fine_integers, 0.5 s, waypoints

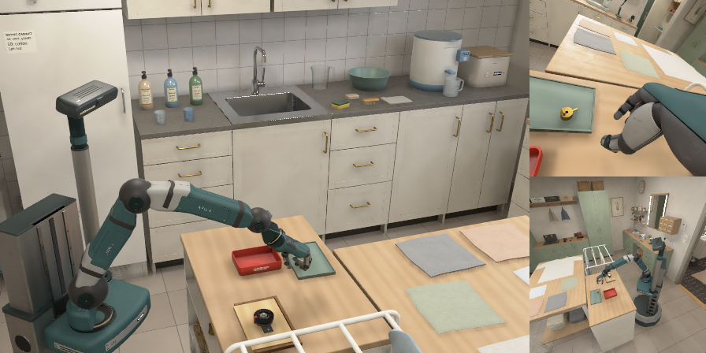R 574 380 74, -8 29 -96, 98 21 -2, 20, tips 15 22 125, 15 72 125, 7 43 74. Base. Camera 1115 -1051 1104, -38 82 -42, 91 42 0
57354,37989,7405,-18182,-22436,-2568,2028,1516,2216,12465,1515,7164,12547,658,4323,7390,0,0,0

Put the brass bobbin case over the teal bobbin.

56187,45889,5693,-16267,-24360,-1633,1914,1528,2193,12467,1510,7170,12544,655,4352,7307,-71,0,0
